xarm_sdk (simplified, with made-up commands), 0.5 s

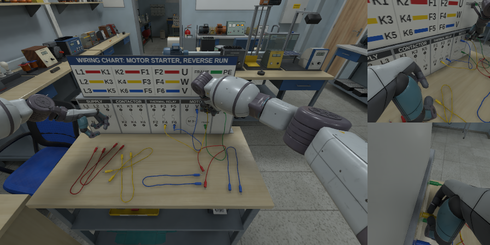R 931 -139 994, 40 27 -87, -10 -93 -34, 0, tips 20 43 133, 27 69 136, 9 56 79. L 731 395 1015, -17 -47 -87, -94 35 -1, 13, tips 24 -35 133, 26 -82 136, 8 -54 93. Base. Head 0 38. Camera 161 1 1520, 79 0 -62, 0 -100 0
right.set_servo_cartesian([930.7, -139.0, 993.8, -158.8, -20.3, -14.1])
right.set_gripper_position(0)
right.move_thumb(20.2, 43.5, 132.8)
right.move_index(27.1, 69.3, 136.4)
right.move_middle(9.0, 56.4, 78.5)
left.set_servo_cartesian([730.9, 395.2, 1014.8, -179.4, -29.8, -110.8])
left.set_gripper_position(92)
left.move_thumb(24.4, -34.7, 132.8)
left.move_index(25.7, -81.5, 135.7)
left.move_middle(8.3, -54.3, 92.9)
base.move(0.0, 0.0, 0.0)
head.move(0.0, 38.0)

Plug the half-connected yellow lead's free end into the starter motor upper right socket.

right.set_servo_cartesian([877.8, -168.8, 1015.4, -159.3, -20.4, -10.8])
right.set_gripper_position(58)
right.move_thumb(21.6, 36.1, 133.0)
right.move_index(26.1, 77.8, 136.0)
right.move_middle(9.0, 55.9, 82.1)
left.set_servo_cartesian([722.6, 257.4, 975.7, -179.4, -26.8, -122.4])
left.set_gripper_position(91)
left.move_thumb(24.5, -34.8, 132.8)
left.move_index(25.4, -81.3, 135.6)
left.move_middle(8.3, -54.3, 93.0)
